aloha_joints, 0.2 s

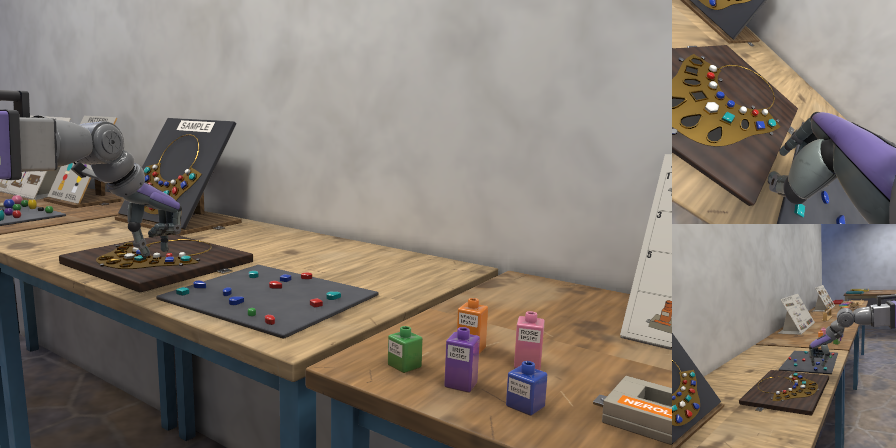R joints 0 86 44 -6 -49 10, 687 6 76, 1 0 -100, 99 -13 0, 11, tips 15 26 122, 16 68 123, 6 36 87, -9 32 78, -18 32 70. Torso joints 589. Base. Camera -114 -868 363, 84 51 -21, 52 -86 0
[-0.007, 1.508, 0.044, -0.100, -0.863, 0.176, 0.12, 0.015, 0.026, 0.122, 0.016, 0.068, 0.123, 0.006, 0.036, 0.087, -0.009, 0.032, 0.078, -0.018, 0.032, 0.070, 0.589, 0.000, 0.000, 0.000]

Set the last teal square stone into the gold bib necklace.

[0.093, 1.501, 0.028, -0.021, -0.855, 0.037, 0.12, 0.015, 0.026, 0.122, 0.015, 0.068, 0.123, 0.006, 0.036, 0.087, -0.009, 0.031, 0.078, -0.018, 0.032, 0.070, 0.589, 0.000, 0.000, 0.000]
